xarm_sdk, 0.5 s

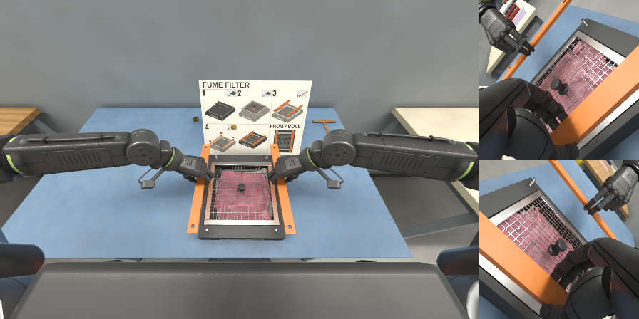R 366 -134 115, 9 0 -100, 0 100 0, 22, tips 12 21 104, 20 56 105, 6 57 105, -9 36 47, -18 35 43. L 366 128 116, 9 0 -100, 0 100 0, 22, tips 13 -22 104, 20 -57 105, 5 -57 105, -8 -36 47, -18 -35 43. Base. Head 0 55. Camera 124 0 583, 57 0 -82, 0 -100 0
right.set_servo_cartesian([365.8, -133.9, 115.3, -179.8, 5.0, 179.8])
right.set_gripper_position(236)
right.move_thumb(12.1, 21.4, 104.4)
right.move_index(19.7, 56.1, 104.7)
right.move_middle(5.9, 56.5, 104.5)
right.move_ring(-8.6, 36.0, 46.9)
right.move_little(-18.1, 34.6, 42.9)
left.set_servo_cartesian([365.7, 127.7, 115.6, -179.9, 5.2, 179.8])
left.set_gripper_position(236)
left.move_thumb(12.8, -21.6, 104.2)
left.move_index(19.8, -56.5, 104.8)
left.move_middle(4.9, -56.6, 105.1)
left.move_ring(-8.5, -35.7, 46.7)
left.move_little(-18.4, -35.4, 42.9)
base.move(0.0, 0.0, 0.0)
head.move(0.1, 55.0)

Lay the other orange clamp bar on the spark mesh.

right.set_servo_cartesian([365.6, -111.0, 92.7, -179.8, 1.7, 179.2])
right.set_gripper_position(74)
right.move_thumb(15.0, 46.4, 95.4)
right.move_index(17.7, 43.2, 100.8)
right.move_middle(5.0, 44.6, 99.5)
right.move_ring(-8.9, 35.4, 47.4)
right.move_little(-17.8, 34.6, 42.9)
left.set_servo_cartesian([367.6, 97.0, 93.1, -179.8, 3.1, 179.3])
left.set_gripper_position(78)
left.move_thumb(13.8, -46.6, 95.2)
left.move_index(18.2, -43.7, 100.9)
left.move_middle(4.5, -44.7, 100.2)
left.move_ring(-8.6, -35.9, 46.4)
left.move_little(-17.8, -34.6, 42.8)
base.move(0.0, 0.1, 0.0)
